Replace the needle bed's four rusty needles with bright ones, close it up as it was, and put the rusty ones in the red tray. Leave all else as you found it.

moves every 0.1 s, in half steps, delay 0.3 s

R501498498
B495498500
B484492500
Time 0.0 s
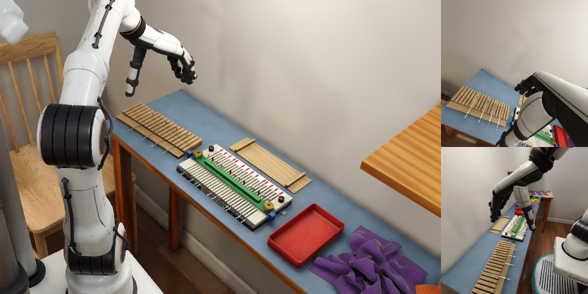C539 R466674537500600500578500563136t521485675i530648677m506649678r482650673l460647646e444625409

R500498496 B473486500
B470484500
B477488500
hold
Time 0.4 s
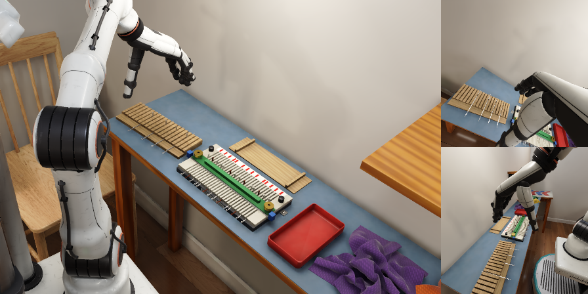C539 R463674531500600500578500563136t521485675i530648677m506649678r482650673l460647646e441625403

hold
hold
hold
hold
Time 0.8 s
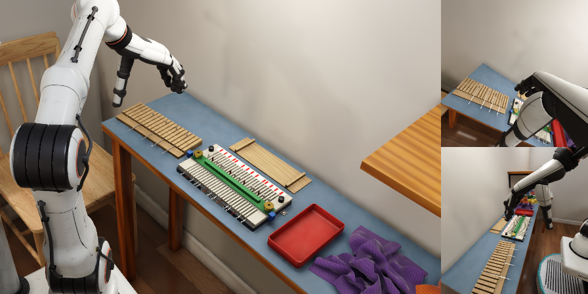C539 R461674524500600501578499563136t521484675i530648677m506649678r482650673l460647646e439625397

hold
hold
R501496498
R501486498e500486500
R501470498e500470500
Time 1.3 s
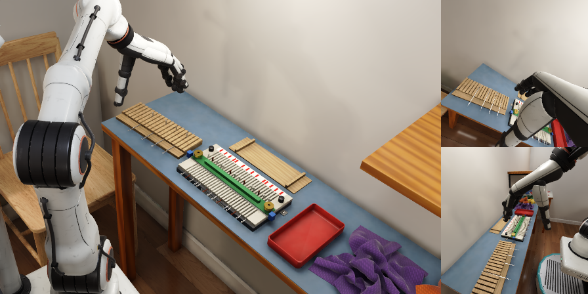C539 R461674525500600500578500563136t521484675i530648677m506649678r482650673l460647646e439625397

R501458498e500460500
R501454498e500458500
R501456498e500458500
R501470498e500464500
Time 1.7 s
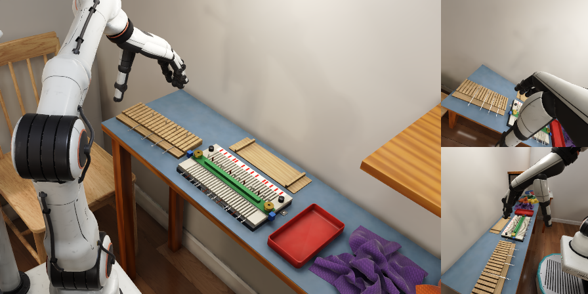C539 R461669525500600500578500563136t521484675i530648677m506649678r482650673l460647646e439622397

R501486498
hold
hold
hold
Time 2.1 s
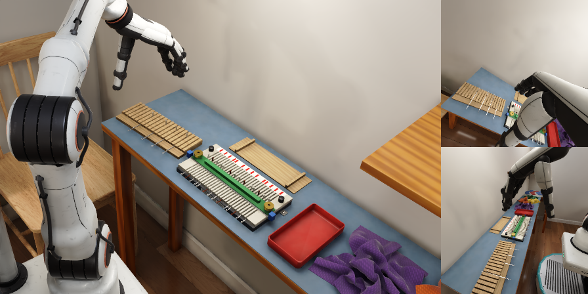C539 R461662525500600500578500563136t521484675i530648677m506649678r482650673l460647646e439613397

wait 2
Rr500498500
Ri502500500m501500500r500472500l501489505
Ri503500500m502500500r501427480l505450508
Ri503500500m503500500r503413438l510414480
Rr503442426l509423439
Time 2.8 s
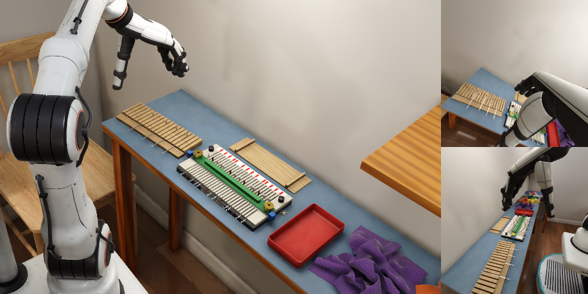C539 R461662525500600500578500563136t521485675i530648677m506649678r482648673l460647646e439613397

Rr502480450l506461437
Rl501494462
Rr501500497
R506500496t500502501i500494501m500497500r500501494l500502494
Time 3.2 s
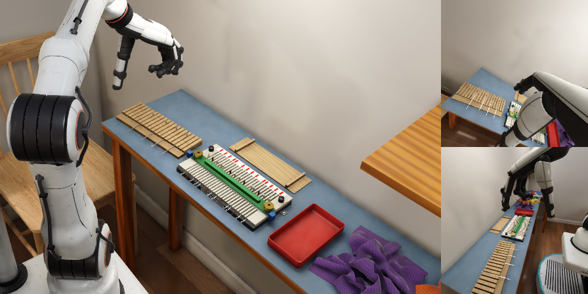C539 R461662525500600500578500563136t521484675i533648677m509649678r485557606l470553610e439613397

R521508487500504500500t500508501i500489501m500492500r500501494
R538516477500510500500t500512502i500486501m500488500
R549520473500512500500t500514501i501489500m500488500
R550522471500512500500i501489500m500488500
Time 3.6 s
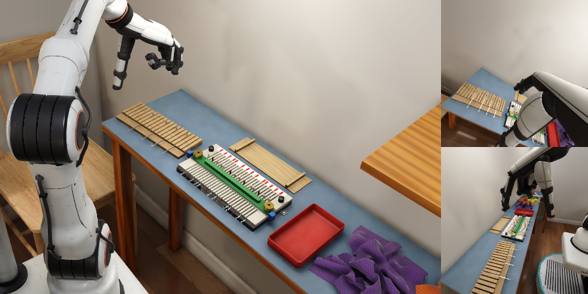C539 R461662524500600500578500563136t521485675i533644678m509648678r486557596l470555586e439613396

R550522471500512500500t500505500i500489500m500488500
R550522471501514498500i500489500m500488500
R550522471501512498500t500501498i500489500m500488500
R550522471499512497500t500507499i500489500m500488500
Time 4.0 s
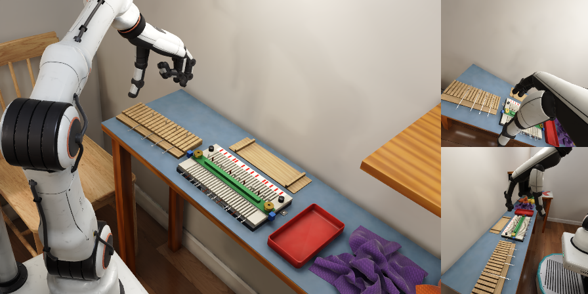C539 R471667519499600500583500556107t522501680i534628678m509632678r486557594l469556585e437614393

R551522472498512499500t500510500i500489500m500488500
R551522472498514499500t500511500i500488500m500488500
R550522471501514498500t500512500i500488500m500488500
R550522471501512498500t500511500i500487500m500488500
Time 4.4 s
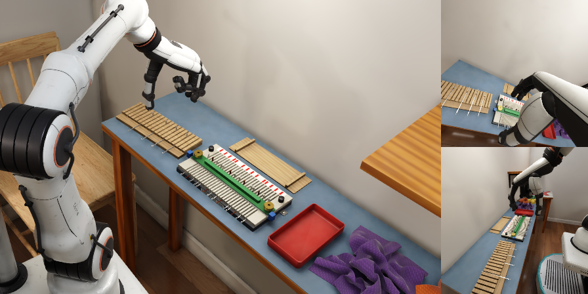C539 R482672512500600500588500548088t522505677i534614678m509616678r486557594l469556585e434614391

R550522471499512497500t500511500i500488500m500488500
R547522472499512497500t500511500i500494500m500489500
R549522473499512497500t500511500i500496500m500495500
R550520471501512498500t500512500m500497500
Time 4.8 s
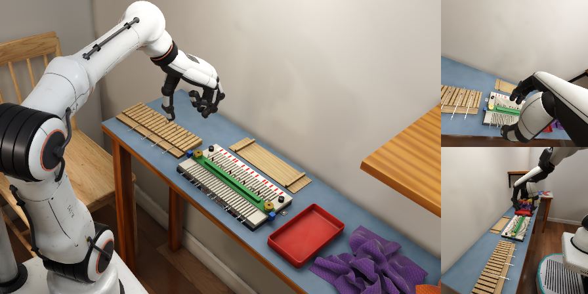C539 R493677506499600501592501539059t522519677i534598678m509601678r486557594l469556585e431614391

R550522471501512498500t500512500
R550522471498514499500t500504499i500497499m500497499
R549522473498514499500t501516496i499491497m500491497r500501497l501500497
R549522473499512497500t500503500i500500499m501500500r500501500l501500500
